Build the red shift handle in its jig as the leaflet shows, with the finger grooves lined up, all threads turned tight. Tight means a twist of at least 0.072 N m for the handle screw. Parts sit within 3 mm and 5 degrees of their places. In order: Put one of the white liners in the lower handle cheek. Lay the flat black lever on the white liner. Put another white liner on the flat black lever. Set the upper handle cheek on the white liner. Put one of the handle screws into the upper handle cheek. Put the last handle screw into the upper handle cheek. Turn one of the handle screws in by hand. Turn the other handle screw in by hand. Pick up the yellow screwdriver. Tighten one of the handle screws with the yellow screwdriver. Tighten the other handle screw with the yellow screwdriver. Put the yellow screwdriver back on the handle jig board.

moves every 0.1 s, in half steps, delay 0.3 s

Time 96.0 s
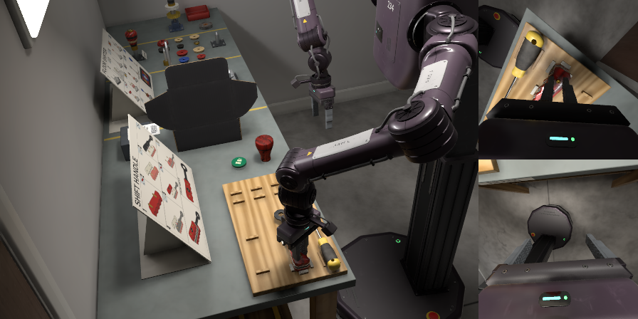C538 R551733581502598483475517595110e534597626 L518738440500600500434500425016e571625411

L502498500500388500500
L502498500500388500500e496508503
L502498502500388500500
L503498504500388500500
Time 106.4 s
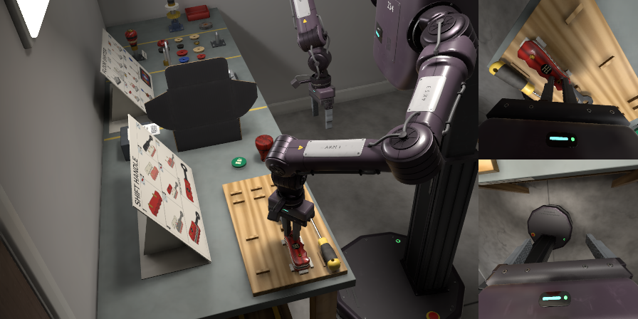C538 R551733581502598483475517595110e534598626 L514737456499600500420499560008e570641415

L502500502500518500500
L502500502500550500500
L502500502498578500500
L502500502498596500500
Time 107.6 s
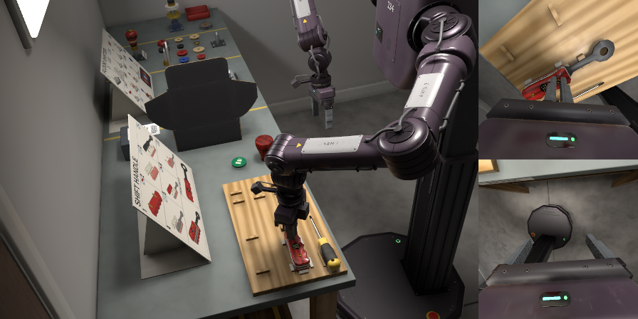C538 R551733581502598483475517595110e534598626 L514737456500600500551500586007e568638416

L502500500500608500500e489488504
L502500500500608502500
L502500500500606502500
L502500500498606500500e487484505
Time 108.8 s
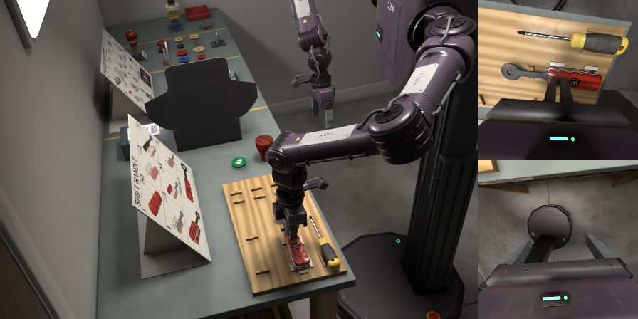C538 R551733581502598483475517595110e534597626 L514737456500600500504500400007e563628417

L500500502500606502500
L500500502500606500500e482482512
L500500502498608500500e487490509
L501500504498608502500
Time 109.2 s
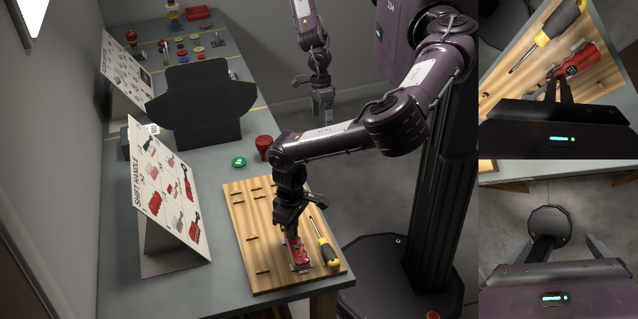C538 R551733581502598483475517595110e534598626 L514737456500600500437500422007e562625417

L501500504500600500500
L503500504500588500500
L503500504500562500510
L503500504500528500509
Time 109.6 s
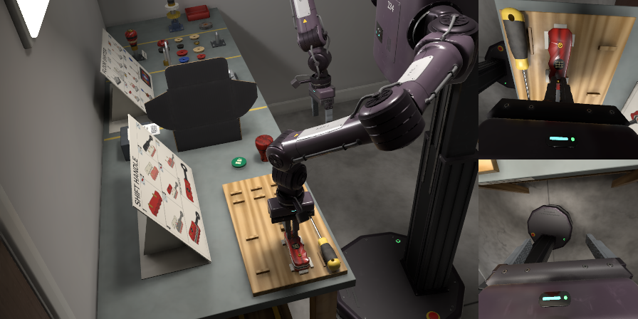C538 R551733581502598483475517595110e534597626 L514737456500600500400500493007e560622418

hold
hold
hold
hold
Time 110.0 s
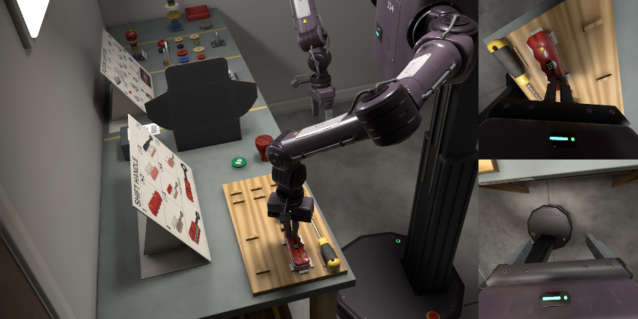C538 R551733581502598483475517595110e534598626 L514737456500600499405500530008e558620419

L502498500500480500500
L502498500500448500500
L502498500500420500500
L502498500500400502500
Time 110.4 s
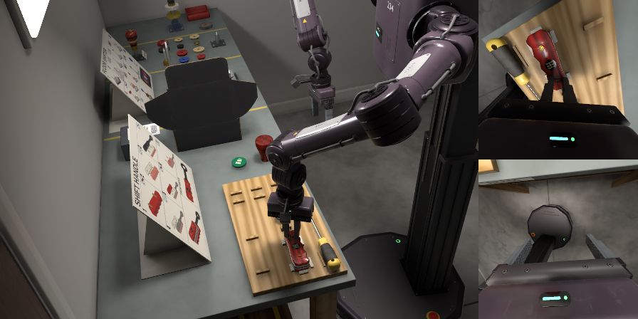C538 R551733581502598483475517595110e534598626 L514737457500600500404500528016e558620419

L502500500500390502500
L502500500502390500500
L502498502502388500500
L502498502500388500500e504516499
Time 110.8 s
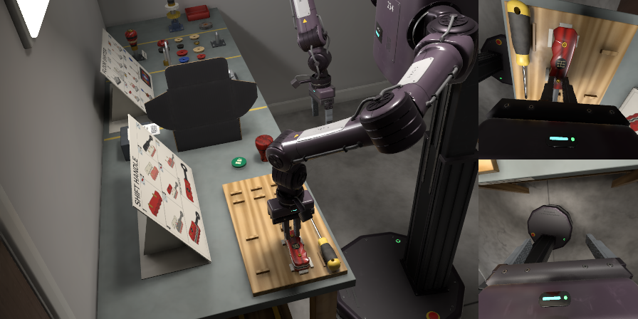C538 R551733581502598483475517595110e534598626 L514737456500600500411499454016e561625417

L502498500500388500500
L502498500500388500500
L502500502500388500500
L502500502500388500500e500512502
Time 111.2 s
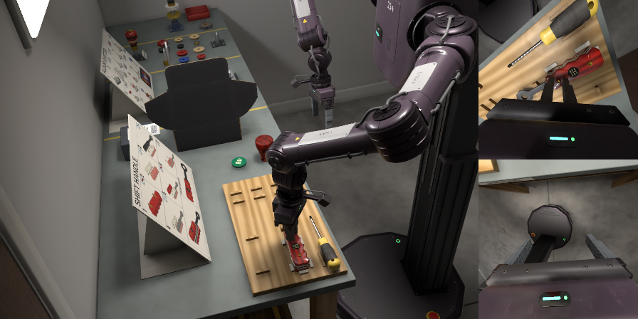C538 R551733581502598483475517595110e534598626 L514737456500600500477500403016e563629416

L502498502500388500500
L500498502500390500500
L502498500500390500500
L502498500500388500500
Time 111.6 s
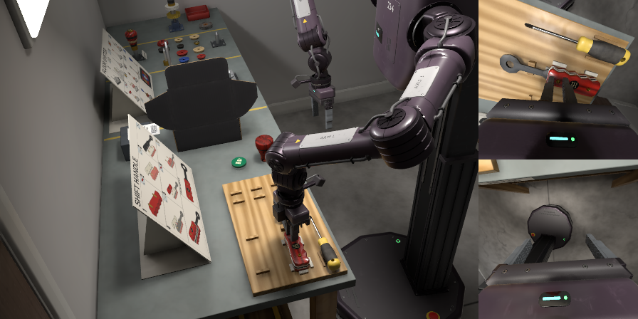C538 R551733581502598483475517595110e534598626 L514737456500600500559500419016e565632416

L502498500500388500500e502510502
L502500500500388500500
L502500500500388500500
L502498502500388500500
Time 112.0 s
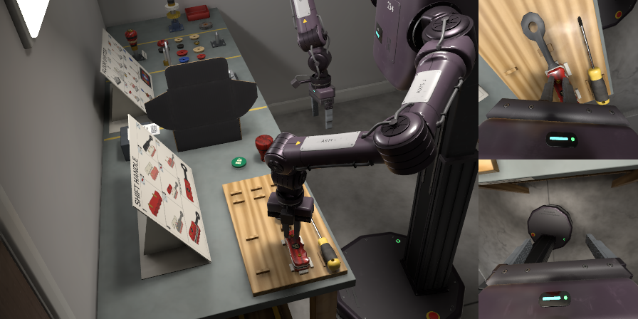C538 R551733581502598483475517595110e534597626 L514737456500600500600500491016e567635416

L502498502500388502500e502510502
L502498502500388502500
L502498502502388500500
L502498502502388500500
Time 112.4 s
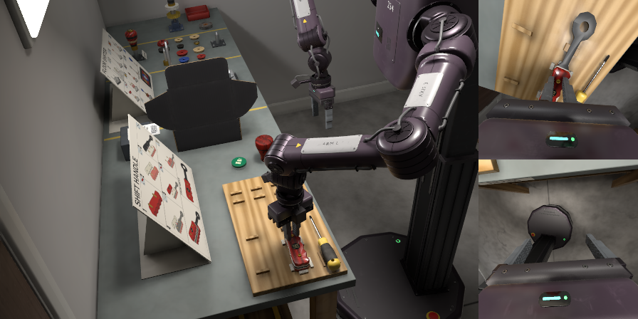C538 R551733581502598483475517595110e534598626 L514737456500600500579500561016e568638416

L502500502500388500500
L502500502500388500500e499510504
L502498500500396500500
L500498500500408500500
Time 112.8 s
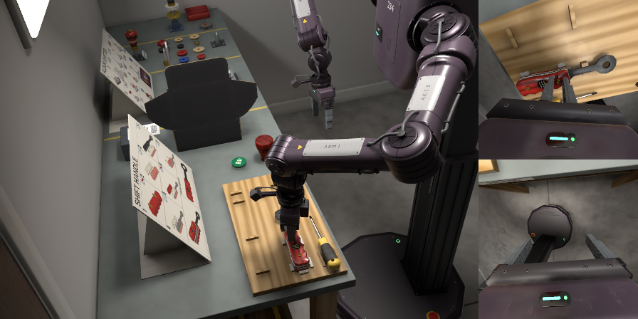C538 R551733581502598483475517595110e534598626 L514737456500600500505500600016e570640416

L502498502500434500500
L502498502500470500500
hold
hold
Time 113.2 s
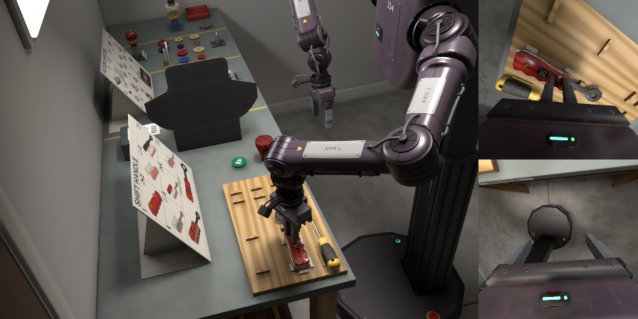C538 R551733581502598483475517595110e534598626 L514737456500600500436500577016e570642416

hold
hold
hold
L502498500500500502484
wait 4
